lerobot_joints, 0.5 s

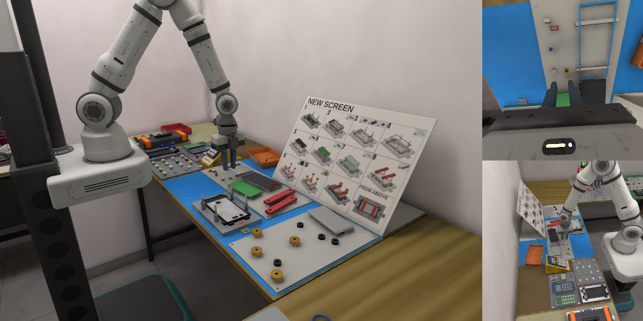R joints 26 30 129 -1 21 64, 418 -178 883, 0 0 -100, 100 0 0, 21. Torso joints 543. Base. Camera -90 -1068 1305, 49 79 -37, 84 -54 -3
{"j1.pos": 26.3, "j2.pos": 30.4, "j3.pos": 129.1, "j4.pos": -0.6, "j5.pos": 20.6, "j6.pos": 64.3, "grip.pos": 19, "t1.pos": 543.3, "forward.pos": 0.0, "left.pos": 0.0, "turn_left.pos": 0.0}

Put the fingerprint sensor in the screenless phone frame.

{"j1.pos": 24.1, "j2.pos": 32.3, "j3.pos": 128.5, "j4.pos": 0.4, "j5.pos": 19.1, "j6.pos": 65.5, "grip.pos": 19, "t1.pos": 543.3, "forward.pos": 0.1, "left.pos": 0.0, "turn_left.pos": 0.0}
